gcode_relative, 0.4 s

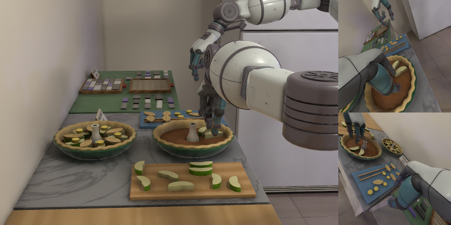R 595 -529 144, 0 0 -100, 87 49 0, 27, tips 21 25 153, 22 91 155, 9 55 93. L 621 -147 76, 0 0 -100, -21 98 0, 16, tips 21 -32 153, 23 -84 155, 8 -53 91. Camera 825 1078 513, -6 -95 -30, -100 6 0

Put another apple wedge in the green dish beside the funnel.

T1 G91 G1 X0.0 Y0.0 Z0.0 A0.0 B0.0 C0.0 S26.9
T2 G91 G1 X40.4 Y99.2 Z2.9 A0.0 B-0.1 C-4.7 S16.5
T2 M100 (middle) 0.3 -0.6 1.9
